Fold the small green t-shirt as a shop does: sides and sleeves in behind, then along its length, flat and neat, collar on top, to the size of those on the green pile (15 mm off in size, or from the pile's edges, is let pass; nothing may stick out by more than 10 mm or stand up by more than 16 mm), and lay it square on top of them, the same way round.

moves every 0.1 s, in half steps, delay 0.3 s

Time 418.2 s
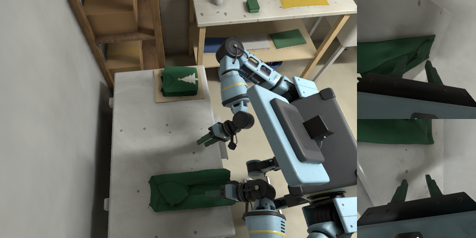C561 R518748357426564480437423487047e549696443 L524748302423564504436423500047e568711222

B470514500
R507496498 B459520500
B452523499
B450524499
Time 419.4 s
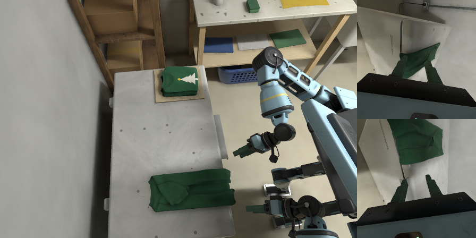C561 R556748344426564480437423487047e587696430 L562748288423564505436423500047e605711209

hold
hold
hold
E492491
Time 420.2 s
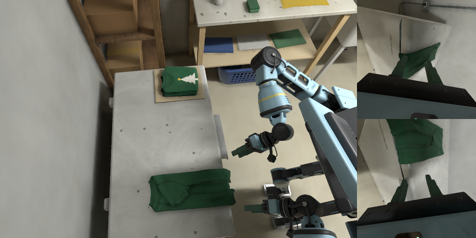C561 R555749345426564480437423487047e586696431 L561748289423564504436423500047e605711209

hold
hold
hold
hold
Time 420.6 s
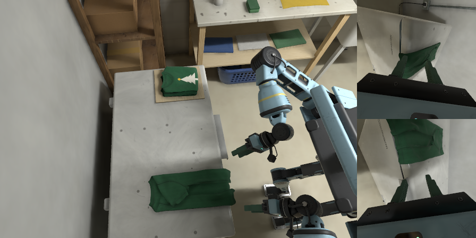C561 R555749345426564480437423487047e586696431 L561748289423564504436423500047e605711209

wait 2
R502508496500500502503 L502508504500500502503
R505516492500500504505 L503516510500500504505
R505522488499500506500 L503522512500500504500
R503524488499500506500 L503524512499500506500
R503526486499500506500 L503526514499500506500
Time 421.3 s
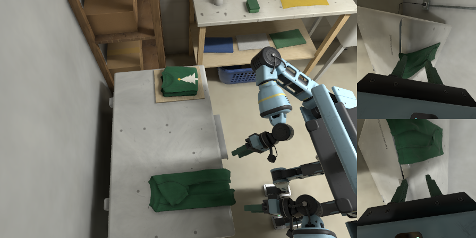C561 R555749344426564480438423487050e586697430 L561749289423563504437423500051e604711210

R504526484499500508505 L500528516499500506505
R504530484501500508500 L498528518499500508500
R502532482501500508500 L498532518499500508500
R500530480499500508500e480520462 L496532520499500508500
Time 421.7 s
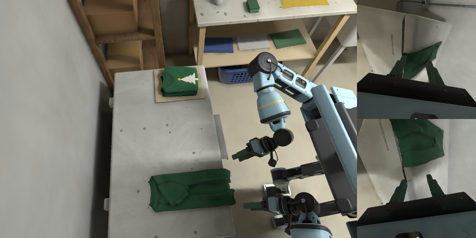C561 R556755341422560480442420488057e581701424 L561755293420560504440420501057e600716214

R500532478499500508504e480520462 L496532522499500508504
R500530480499500508500e484522460 L496530520499500508500
R498526484499500508500 L494528516499500506500e486520525
R495522487499500506500 L493522513500500504500e490510519
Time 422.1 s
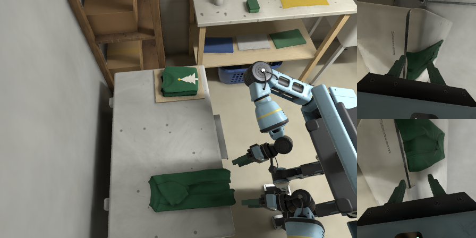C561 R557761337419556480446417487057e577705417 L561761296417555504445417501057e596720219

R493520491500500504505 L491518509500500504505e493506511
R486518495 L488518503
R482512496 L482512500
R488506497 L488508499
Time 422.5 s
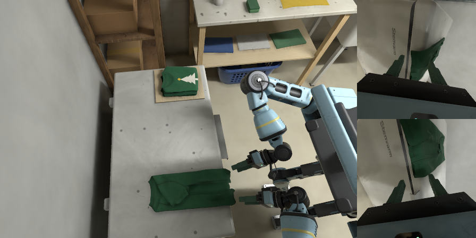C561 R556768333416551480451414488066e573710409 L559768300414551503449414502066e592725225

R496502500
hold
hold
R490500499 L488502501500500500504
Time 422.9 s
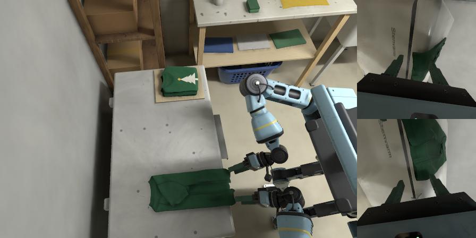C561 R553770333416550480451413488066e573711410 L556770300414550503450414502066e592726224

R478500496 L476504500500500500507
R474500497 L472504499
R474500497 L472502497
R474500497 L474500497
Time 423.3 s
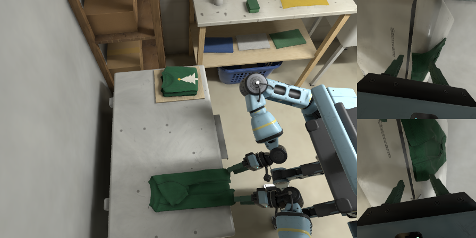C561 R552770332416550480451413488066e573711410 L554770300414550503450414502073e592726224

R476498498 L476498498
R478498498 L478498498
R482496498500500500497 L482496498500500500488
R492494499 L492492499
